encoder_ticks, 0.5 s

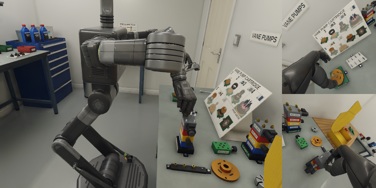R joints 105 42 -112 125 71 -105 147, 390 -232 170, 0 1 -100, 42 -91 0, 0, tips 15 36 124, 16 56 126, 7 45 62, -10 43 56, -22 42 51. L joints 93 58 -82 132 61 -85 73, 414 190 247, 0 0 -100, -100 2 0, 72, tips 15 -3 125, 23 -90 126, 6 -91 126, -10 -40 66, -22 -39 59. Torso joints 317. Base. Camera 246 -865 530, -7 91 -41, 99 9 4
3239,2527,777,3475,2851,855,3721,0,15,36,124,16,56,126,7,45,62,-10,43,56,-22,42,51,3106,2708,1117,3549,2746,1078,2877,72,15,-3,125,23,-90,126,6,-91,126,-10,-40,66,-22,-39,59,317,0,0,2048

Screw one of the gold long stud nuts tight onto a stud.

3276,2482,738,3430,2940,855,3818,0,17,47,120,18,43,121,7,45,62,-10,42,56,-21,41,51,3108,2708,1118,3549,2749,1077,2876,73,15,-2,125,23,-91,126,6,-91,126,-10,-40,66,-21,-39,59,316,0,0,2048
